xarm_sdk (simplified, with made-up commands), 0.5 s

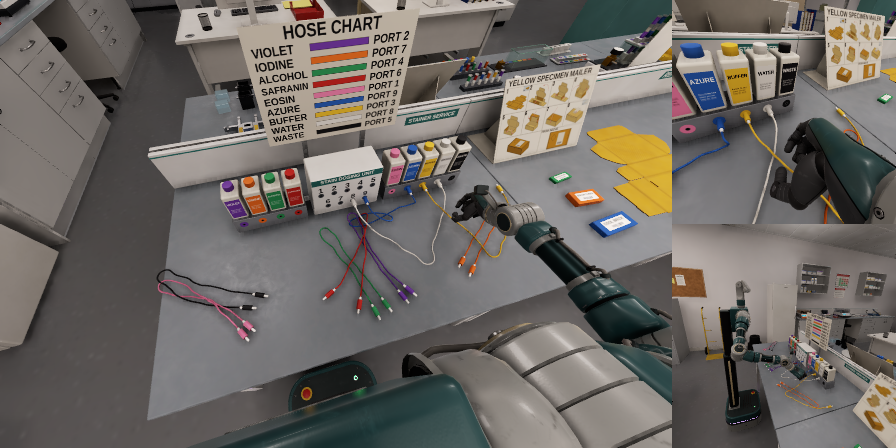R 470 -509 891, 34 36 -87, 71 -70 -1, 13, tips 17 27 106, 17 66 108, 7 44 74, -10 40 66, -21 39 60. Base. Head -15 56. Camera 119 -25 1513, 54 -14 -83, -26 -97 0
arm.set_servo_cartesian([470.2, -509.2, 890.7, -179.4, -29.6, 45.1])
arm.set_gripper_position(112)
arm.move_thumb(17.4, 27.5, 106.5)
arm.move_index(17.3, 66.4, 107.9)
arm.move_middle(6.6, 43.7, 74.3)
arm.move_ring(-10.1, 40.1, 66.4)
arm.move_little(-21.1, 38.9, 59.9)
base.move(0.0, 0.0, 0.0)
head.move(-15.0, 56.1)

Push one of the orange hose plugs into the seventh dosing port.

arm.set_servo_cartesian([417.7, -525.6, 890.9, -179.5, -28.2, 73.5])
arm.set_gripper_position(114)
arm.move_thumb(17.4, 27.4, 106.5)
arm.move_index(17.1, 66.2, 107.9)
arm.move_middle(6.6, 44.3, 74.0)
arm.move_ring(-9.7, 40.2, 66.7)
arm.move_little(-20.8, 38.8, 60.0)
base.move(0.1, 0.0, 0.0)
